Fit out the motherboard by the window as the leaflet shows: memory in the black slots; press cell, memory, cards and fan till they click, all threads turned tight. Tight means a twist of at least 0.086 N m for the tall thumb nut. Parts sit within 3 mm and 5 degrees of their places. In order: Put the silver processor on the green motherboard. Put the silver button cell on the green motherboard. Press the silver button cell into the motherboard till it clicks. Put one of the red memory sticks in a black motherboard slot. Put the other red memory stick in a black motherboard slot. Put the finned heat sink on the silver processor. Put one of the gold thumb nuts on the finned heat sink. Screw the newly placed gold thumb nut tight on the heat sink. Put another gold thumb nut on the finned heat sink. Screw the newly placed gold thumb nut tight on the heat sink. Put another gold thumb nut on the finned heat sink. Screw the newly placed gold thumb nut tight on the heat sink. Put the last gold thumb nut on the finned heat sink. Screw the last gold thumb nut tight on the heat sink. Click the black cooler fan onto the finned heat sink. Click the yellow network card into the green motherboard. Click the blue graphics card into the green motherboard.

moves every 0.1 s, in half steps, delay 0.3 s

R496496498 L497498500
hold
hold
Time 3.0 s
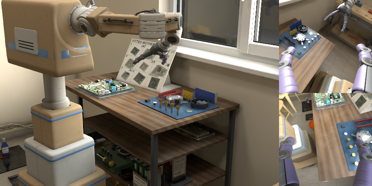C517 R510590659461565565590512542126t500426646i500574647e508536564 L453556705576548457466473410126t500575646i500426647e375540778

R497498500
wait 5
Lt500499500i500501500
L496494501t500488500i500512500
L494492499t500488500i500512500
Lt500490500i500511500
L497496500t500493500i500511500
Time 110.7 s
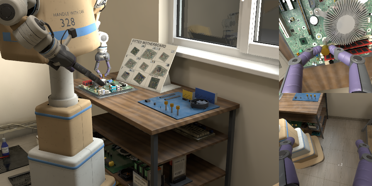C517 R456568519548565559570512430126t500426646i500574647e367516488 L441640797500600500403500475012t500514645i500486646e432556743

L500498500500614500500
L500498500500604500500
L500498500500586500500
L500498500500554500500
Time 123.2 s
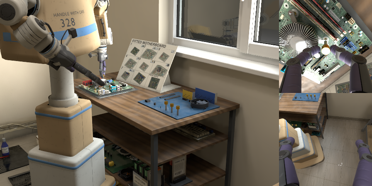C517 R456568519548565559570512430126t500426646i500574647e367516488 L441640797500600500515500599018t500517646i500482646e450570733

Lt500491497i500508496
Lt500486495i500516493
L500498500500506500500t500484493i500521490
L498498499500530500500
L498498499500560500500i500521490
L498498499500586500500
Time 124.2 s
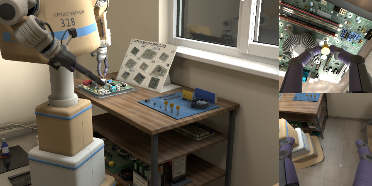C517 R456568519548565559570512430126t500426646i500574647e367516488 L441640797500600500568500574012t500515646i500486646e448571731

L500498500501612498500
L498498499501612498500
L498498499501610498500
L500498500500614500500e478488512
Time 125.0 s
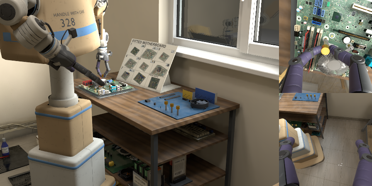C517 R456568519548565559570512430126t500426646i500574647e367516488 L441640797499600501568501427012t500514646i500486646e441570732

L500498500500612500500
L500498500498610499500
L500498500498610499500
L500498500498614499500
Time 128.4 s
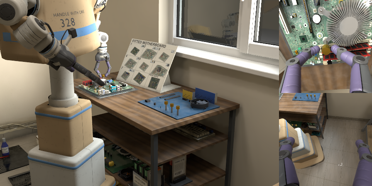C517 R456568519548565559570512430126t500426646i500574647e367516488 L441640797500600500421500439023t500520646i500481646e433558742

L500498500500386500500
L500498500501390502500
L498498499499388502500
L500498500500388500500
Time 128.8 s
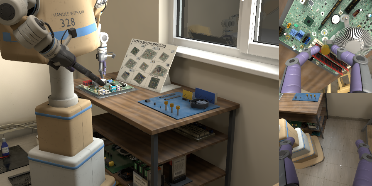C517 R456568519548565559570512430126t500426646i500574647e367516488 L441640797501600500500500400023t500520646i500480646e437566736

L500498500502388501500
L500500500501388502500
L498498499499390502500
L500498500499388502500
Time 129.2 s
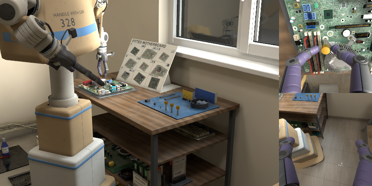C517 R456568519548565559570512430126t500426646i500574647e367516488 L441640797501600500574499433023t500520646i500480646e441570732

L500498500499388502500
L500498500501390502500
L498498499502388501500
L500498500500388500500
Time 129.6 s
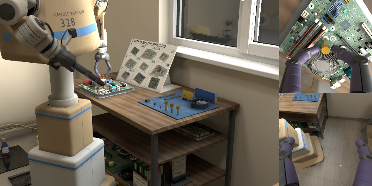C517 R456568519548565559570512430126t500426646i500574647e367516488 L441640797501600500600499508023t500520646i500480646e445572730

L500498500498388501500
L499498502499398502500e512492510
L500500500499412502500
L500498500500448500500
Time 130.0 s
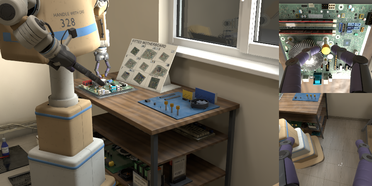C517 R456568518548565559570512430126t500426646i500574647e367516488 L441640797501600500563499578023t500520646i500480646e449571732

L500498500500480500500
L498498499
hold
hold
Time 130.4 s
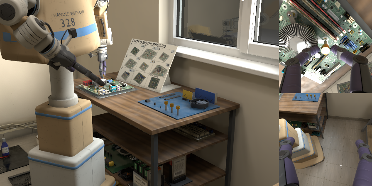C517 R456568519548565559570512430126t500426646i500574647e367516488 L441640797501600501516499599023t500520646i500480646e450570733

hold
Lt500495500i500504500
hold
Lt500495500i500504500
Lt500501500i500504500
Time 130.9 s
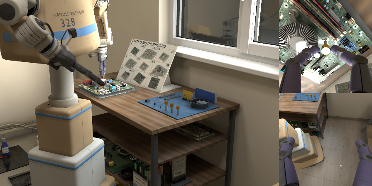C517 R456568519548565559570512430126t500426646i500574647e367516488 L441640797500600500515500599022t500519646i500481646e450570733

Lt500501500i500504501
Lt500499500i500501500
Lt500489496i500512495
Lt500481492i500524488
Lt500476488i500532482
Li500531482
L498496499500516500500i500532482
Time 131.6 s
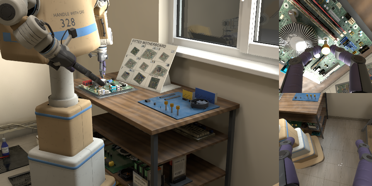C517 R456568519548565559570512430126t500426646i500574647e367516488 L441640797500600500515500599013t500515646i500486646e450570733

L498496499500544500500t500477489
L498498499500574500500
L498498499500596500500
L498496499500610500500
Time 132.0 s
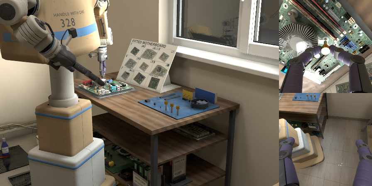C517 R456568519548565559570512430126t500426646i500574647e367516488 L441640797500600500520500598011t500514645i500487646e450570733

L498496499500614500500
L498498499500614500500
L498498499501612498500
L498496499501612498500
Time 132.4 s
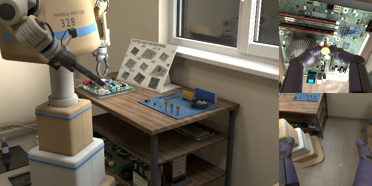C517 R456568519548565559570512430126t500426646i500574647e367516488 L441640797500600500581500559011t500514646i500487646e447572731

L500498500501612498500e478494504
L500498500500612500500
L500496500501614498500
L499498502501612498500
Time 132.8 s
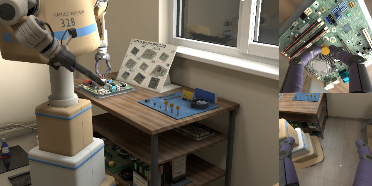C517 R456568519548565559570512430126t500426646i500574647e367516488 L441641797500600500598500481011t500514646i500486646e443572731

L499498502501612498500
L500496500500612500500
L500498500498614499500e476470526
L499498502498612499500
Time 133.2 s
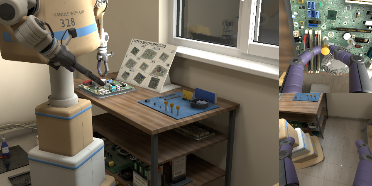C517 R456568519548565559570512430126t500426646i500574647e367516488 L441641797500600501553501415011t500514646i500486646e439569733

L500496500498610499500
L502496501500612500500
L502498501500610500500
L500498500499612498500
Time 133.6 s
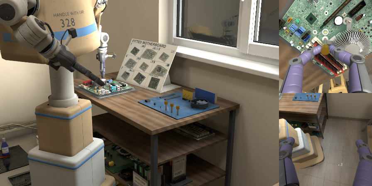C517 R456568519548565559570512430126t500426646i500574647e367516488 L441641797500600500473500404011t500514646i500486646e435563738

L500498500498612499500
L502498501500614500500
L501498498500612500500
L501498498500614500500
